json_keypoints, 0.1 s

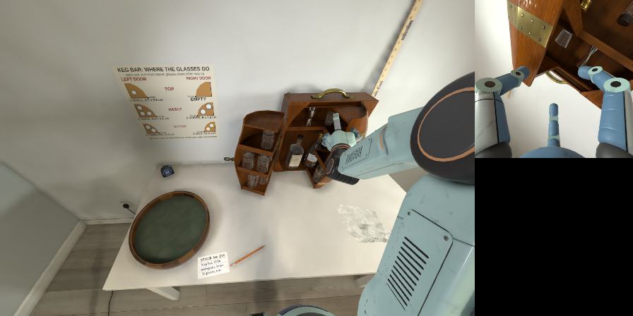R 590 -233 433, 91 -42 0, 42 91 0, 87, tips 0 -51 147, 45 26 147, -45 25 147. Base. Head -3 43. Camera 54 205 784, 73 -4 -68, -5 -100 0
{"arm": {"points": [480.8, -181.8, 432.8, 567.0, -280.9, 433.1, 612.2, -184.1, 433.2], "thumb": [0.0, -51.3, 146.8], "index": [44.7, 25.7, 146.7], "middle": [-44.6, 25.5, 147.0]}, "base": [0.0, 0.0, 0.000], "head": [-0.050, 0.749]}

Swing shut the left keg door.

{"arm": {"points": [464.1, -131.1, 435.7, 548.3, -232.2, 435.2, 595.5, -135.4, 434.9], "thumb": [0.0, -52.3, 146.8], "index": [44.7, 26.2, 146.7], "middle": [-45.0, 25.6, 147.0]}, "base": [-0.2, 0.0, 0.000]}
